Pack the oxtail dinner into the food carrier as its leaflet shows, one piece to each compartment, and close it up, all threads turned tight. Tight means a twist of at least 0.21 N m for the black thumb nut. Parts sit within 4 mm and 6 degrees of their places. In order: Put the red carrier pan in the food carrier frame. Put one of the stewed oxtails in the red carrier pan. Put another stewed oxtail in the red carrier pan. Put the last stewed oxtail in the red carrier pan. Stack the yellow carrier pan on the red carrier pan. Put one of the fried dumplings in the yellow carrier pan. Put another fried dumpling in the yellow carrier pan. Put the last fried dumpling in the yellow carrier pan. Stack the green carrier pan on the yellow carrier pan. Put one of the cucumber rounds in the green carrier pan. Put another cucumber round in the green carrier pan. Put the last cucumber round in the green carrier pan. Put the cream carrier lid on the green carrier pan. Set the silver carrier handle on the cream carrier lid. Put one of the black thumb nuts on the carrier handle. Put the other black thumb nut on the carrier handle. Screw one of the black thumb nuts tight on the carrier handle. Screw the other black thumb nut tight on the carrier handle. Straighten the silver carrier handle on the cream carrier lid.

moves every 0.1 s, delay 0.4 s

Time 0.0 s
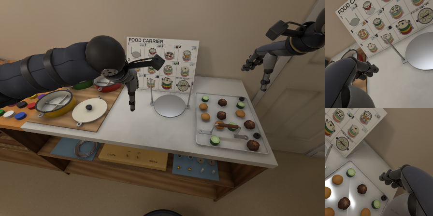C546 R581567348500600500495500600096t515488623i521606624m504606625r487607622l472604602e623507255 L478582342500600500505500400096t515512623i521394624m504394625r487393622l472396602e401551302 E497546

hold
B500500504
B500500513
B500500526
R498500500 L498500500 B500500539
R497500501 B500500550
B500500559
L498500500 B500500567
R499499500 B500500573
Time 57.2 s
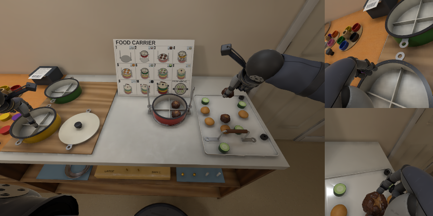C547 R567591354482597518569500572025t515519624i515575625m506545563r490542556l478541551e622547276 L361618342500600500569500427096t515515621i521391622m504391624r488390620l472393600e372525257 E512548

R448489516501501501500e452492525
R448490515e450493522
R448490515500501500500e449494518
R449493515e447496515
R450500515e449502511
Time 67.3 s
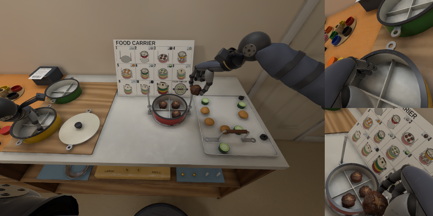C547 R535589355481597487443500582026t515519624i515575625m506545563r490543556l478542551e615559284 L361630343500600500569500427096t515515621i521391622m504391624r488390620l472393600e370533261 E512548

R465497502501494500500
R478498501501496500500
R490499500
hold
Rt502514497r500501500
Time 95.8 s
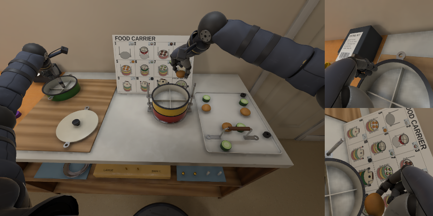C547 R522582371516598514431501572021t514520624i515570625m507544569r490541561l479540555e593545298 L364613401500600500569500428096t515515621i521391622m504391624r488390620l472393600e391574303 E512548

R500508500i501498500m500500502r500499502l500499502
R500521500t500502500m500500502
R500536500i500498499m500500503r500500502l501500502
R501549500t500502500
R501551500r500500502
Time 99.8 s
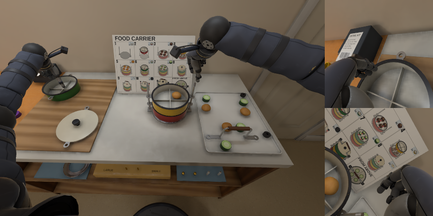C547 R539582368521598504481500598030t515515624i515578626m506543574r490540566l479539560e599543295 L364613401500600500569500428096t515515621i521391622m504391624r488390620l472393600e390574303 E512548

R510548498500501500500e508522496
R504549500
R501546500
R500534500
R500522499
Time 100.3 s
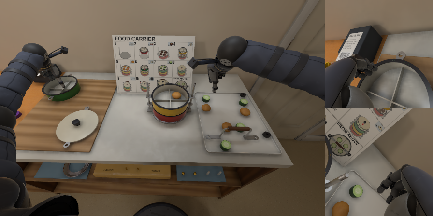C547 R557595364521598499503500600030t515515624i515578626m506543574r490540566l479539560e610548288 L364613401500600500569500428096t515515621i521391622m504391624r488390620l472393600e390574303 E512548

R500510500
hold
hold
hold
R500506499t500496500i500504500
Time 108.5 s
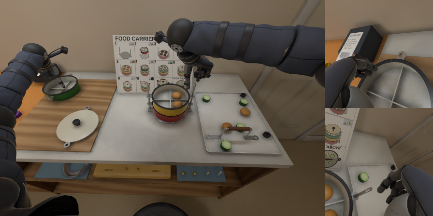C547 R536584357504600496572500569031t514515625i515578625m506543574r490540566l479539560e582532299 L364613401500600500569500428096t515515621i521391622m504391624r488390620l472393600e391574304 E512548

R552524500504501504500
R552524500504501504500
R551524500504500504500
R551525499504500503500
R551524499504500503500
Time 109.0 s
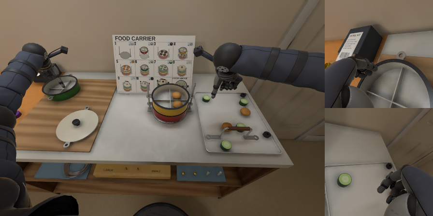C547 R564596357497600503572500569031t514515625i515578625m506543574r490540566l479539560e608539288 L364613401500600500569500428096t515515621i521391622m504391624r488390620l472393600e390574304 E512548

R551523500504500504500
R548522500504500504500e519512472
R536517499504501503500e513507479
R523511499
R511505500501500500500
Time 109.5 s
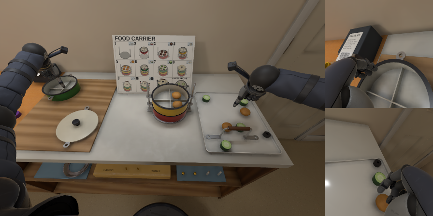C547 R592610357490599510572500569031t514515625i515578625m506543574r490540566l479539560e626550272 L364613401500600500569500428096t515515621i521391622m504391624r488390620l472393600e390574303 E512548

hold
R500500500
hold
R500501500t500497500i500503501
R500507500
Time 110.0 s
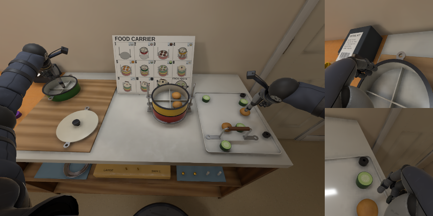C547 R606617357486598514572500569031t514515625i515578625m506543574r490540566l479539560e632554262 L364613401500600500569500428096t515515621i521391622m504391624r488390620l472393600e390574303 E512548

R500513500i500502500
R500518500
R500519500
R500517500
R500512500
hold
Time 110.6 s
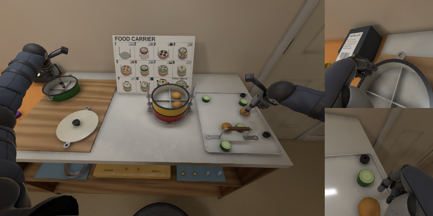C547 R606621357486598514573500569035t514512625i515581626m506543574r490540566l479539560e632556262 L364613401500600500569500428096t515515621i521391622m504391624r488390620l472393600e390574303 E512548

R499501500
R499500500
hold
Rt501504500i500496500
Rt501510500i500495500
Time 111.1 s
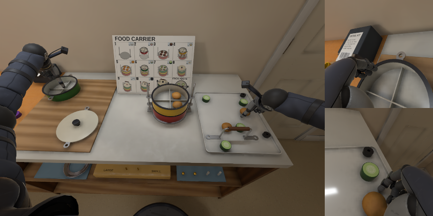C547 R606627357486598514573500569035t514512625i515581625m506543574r490540566l479539560e631559263 L364613401500600500569500428096t515515621i521391622m504391624r488390620l472393600e390574303 E512548

Rt500505500i500495500
Rt500504500i500495500
Rt500504500i500495500
Rt500501499i500499500
Rt501506498i501494499m500500499l500500499
Rt500511498i501489498m500500497r500500497l500500497
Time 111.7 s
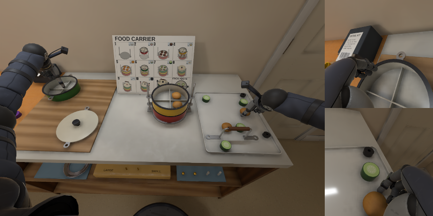C547 R605627357486598514573500569026t515519625i515577625m506543574r490540566l479539560e631559263 L364613401500600500569500428096t515515621i521391622m504391624r488390620l472393600e390574303 E512548

R501497500t501514497i502486497
R501486500t501513498m500500497r500500497l501500497
R500472500t501514498i501486498m500500497r500500497l501501497e503486497
R499457500m500500497e502480496
R497448500m500500497r499500497l500500498e501479497
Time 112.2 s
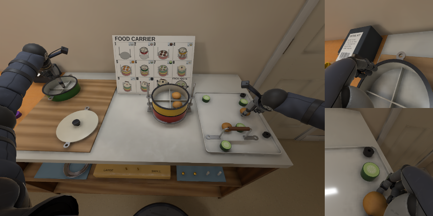C547 R605627357486598514573500569023t515520624i515574625m506543573r490540565l479539558e631559263 L364613401500600500569500428096t515515621i521391622m504391624r488390620l472393600e390574303 E512548

R488446501m500500497r499500497l500500498e499479500
R478451503t501509498i501491498m500500497l500500498e494480508
R465461505t502506499i501494499m500500497r500501498l500501498e487483519
R454472507t501504499i500496499m500501498e483485524
R448481509t501502500i500498500m500501500r500502500l500501500e478487529
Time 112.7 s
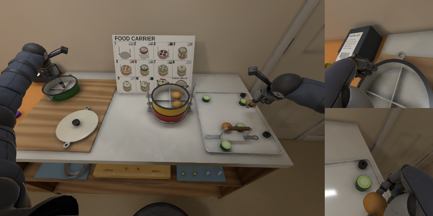C547 R605610357486598515573500569020t515523624i515572625m506543568r490540560l479540554e632551262 L364613401500600500569500428096t515515621i521391622m504391624r488390620l472393600e390574303 E512548

R446486508t500501500i500499500m500500502r500501501l500500502e474488531
R445488508t500502500m500500503r500500502
R445488508r500500502l501500502
R446489508500499500500t500504499i500496499m500500502r500500502l501500502
R446489508m500500502r500500502e464490527
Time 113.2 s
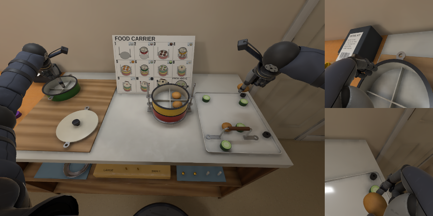C547 R585591360486598515573500569020t515522624i515572625m506544564r490541557l478541552e624542272 L364613401500600500569500428096t515515621i521391622m504391624r488390620l472393600e390574303 E512548

R445489508l500499501e460489526
R445488508t501507499i501493499e457490524
R445488508t501511498i502489498m500500498r500500498l500500499e457492520
R446488508t501512498m500500497l500501498e454493518
R446488508t501511498r500501497e451494516
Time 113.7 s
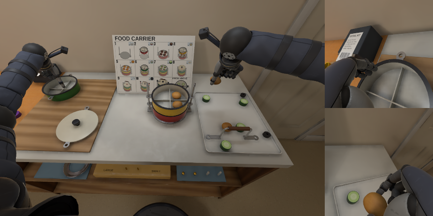C547 R555585365486598514572500569021t515522624i515572625m506544568r490542560l479541555e607538288 L364613401500600500569500428096t515515621i521391622m504391624r488390620l472393600e390574303 E512548

R446490507t501510498m500500497r500501497l500501498e450496513
R447496507t501508499i501492499l500501498e450499510
R451503507t500506499i500493499m500501498e453503507
R467510505t501505499i500494499m500501500
R485515502t501504499i500496499m500500502r500500501l501499501
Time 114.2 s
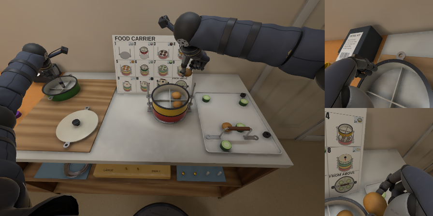C547 R526578369487598514572500569019t515523624i516571625m506544566r490542559l478541554e581533300 L364613401500600500569500428096t515515621i521391622m504391624r488390620l472393600e390574303 E512548

R497511500t500503500m500499503r500499502l501499502
Rt500502500i500498500m500499503r500499503l501499503
R501499500m500499503r500499503l500499503
Ri500498500m500500503r500499503
R500502500t500502500i500498500m500500503r500500503l500500502
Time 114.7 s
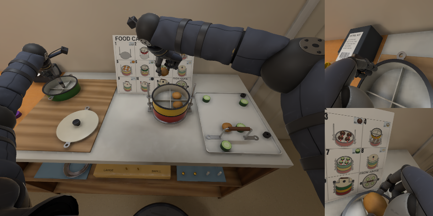C547 R505581372487598514572500569020t515523624i515571625m506545564r490542557l478541552e562536304 L364614401500600500569500428096t515515621i521391622m504391624r488390620l472393600e391574303 E512548

R500514500m500500503
R501528500l501500502e504523504
R501542499i500498499m500500502r500499501e505534505
R501551500r500499501e504540504
R500549500e502536502
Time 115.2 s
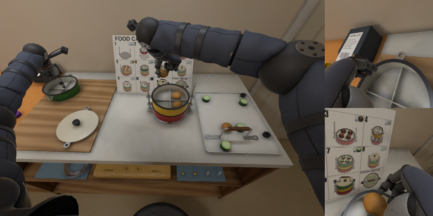C547 R505582373487598514572500569021t515522625i515572626m506543569r490541562l478540556e562536304 L364613401500600500569500428096t515515621i521391622m504391624r488390620l472393600e390574303 E512548

R500540500e501532501 Le501502500
R500527499t500505499i501495499e500527500
R500518499t500507499i501493499m500500498r499501498l500500498
R500509500i501493499m500500497r500500497
R500502500t501508498i501492499m500500497r500500497l500500498
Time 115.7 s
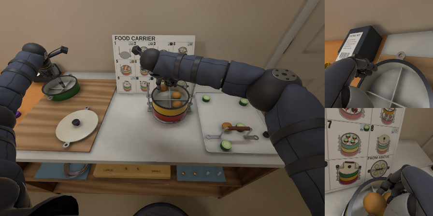C547 R505604373486598514572500569021t515522625i515573625m506543572r491540564l479540558e563552306 L364613401500600500569500428096t515515621i521391622m504391624r488390620l472393600e390574303 E512548

Rm500500497r500500497l500500498
Rt501507499i501493499m500500497l500500498
Rt501505499i500494499r500501498l500501498
Rm500501499
Rt500503500i500497500
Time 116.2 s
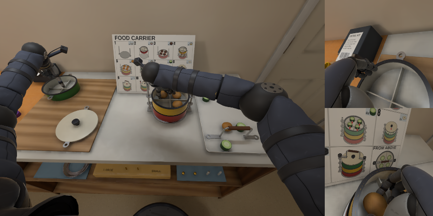C547 R505612373486598514572500569020t515522625i515572625m506543569r490540561l479540556e562560306 L364612401500600500569500428096t515515621i521391622m504391624r488390620l472393600e390574304 E512548

Rt500501500i501500500m500500501r500499501l500499501
Rt500499500i501502500
Rt500497500i500503500
Rt500496500i500504500
Rt500495500i500504500m500500502r500500502l500500501
